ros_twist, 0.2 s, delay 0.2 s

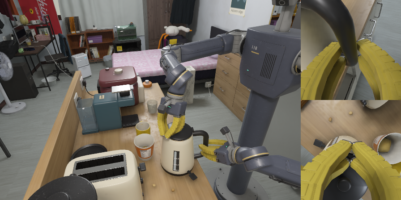R 700 100 205, 30 16 -94, 45 -90 -1, 0. L 526 134 92, 17 -87 -46, -98 -19 1, 19. Camera 975 605 723, -33 -79 -52, -91 41 -5

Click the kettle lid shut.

right_twist: {linear: {x: 0.002, y: -0.003, z: 0.121}, angular: {x: 0.00, y: 0.00, z: 0.00}}
right_gripper: {position: 0.000}
left_twist: {linear: {x: 0.000, y: 0.000, z: 0.000}, angular: {x: 0.00, y: 0.00, z: 0.00}}
left_gripper: {position: 0.000}
